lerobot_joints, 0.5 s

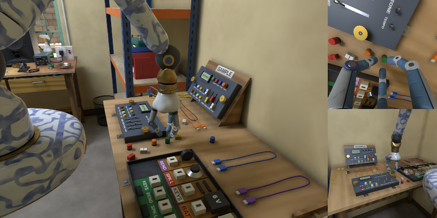R joints -39 45 -30 111 40 35 -9, 480 111 46, 0 1 -100, 99 -16 0, 25, tips 0 -21 147, 18 11 147, -18 11 146. Torso joints 573. Base. Camera 269 -465 426, 30 85 -43, 95 -32 1
{"j1.pos": -38.6, "j2.pos": 45.4, "j3.pos": -30.2, "j4.pos": 110.6, "j5.pos": 39.7, "j6.pos": 34.8, "j7.pos": -8.7, "grip.pos": 18, "thumb_x.pos": 0.0, "thumb_y.pos": -20.9, "thumb_z.pos": 146.7, "index_x.pos": 17.7, "index_y.pos": 10.6, "index_z.pos": 146.5, "middle_x.pos": -17.5, "middle_y.pos": 10.7, "middle_z.pos": 146.4, "t1.pos": 573.2, "forward.pos": 0.0, "left.pos": 0.0, "turn_left.pos": 0.0}

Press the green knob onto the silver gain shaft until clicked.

{"j1.pos": -38.1, "j2.pos": 45.4, "j3.pos": -29.5, "j4.pos": 110.7, "j5.pos": 39.7, "j6.pos": 34.2, "j7.pos": -12.0, "grip.pos": 18, "thumb_x.pos": 0.0, "thumb_y.pos": -21.1, "thumb_z.pos": 147.0, "index_x.pos": 17.1, "index_y.pos": 10.6, "index_z.pos": 146.8, "middle_x.pos": -17.9, "middle_y.pos": 10.8, "middle_z.pos": 146.5, "t1.pos": 573.1, "forward.pos": 0.2, "left.pos": 0.0, "turn_left.pos": 0.0}
